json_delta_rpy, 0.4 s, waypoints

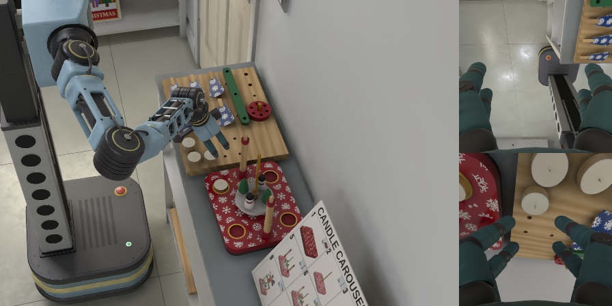R 411 -258 89, 36 11 -93, -27 96 0, 45, tips 19 -31 131, 19 30 131, -19 30 131, -19 -30 131. L 402 254 320, 0 0 -100, 0 -100 0, 112, tips 19 66 131, 19 -66 131, -19 -66 131, -19 66 131. Base. Camera 125 -1450 1475, 17 63 -76, 97 -22 4

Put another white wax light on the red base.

{"right": {"position": {"x": 1.3, "y": 0.2, "z": -7.4}, "rotation": {"roll": 0.0, "pitch": 0.1, "yaw": 0.5}, "grip": 0.43, "thumb": {"thumb_x": 0.0, "thumb_y": -1.1, "thumb_z": -0.2}, "index": {"index_x": 0.0, "index_y": 1.9, "index_z": 0.0}, "middle": {"middle_x": 0.0, "middle_y": 1.9, "middle_z": 0.0}, "ring": {"ring_x": 0.0, "ring_y": -1.9, "ring_z": 0.0}}, "left": {"rotation": {"roll": -0.1, "pitch": -0.1, "yaw": 0.0}}, "base": {"forward": -0.1, "left": 0.0, "turn_left": 0.0}}
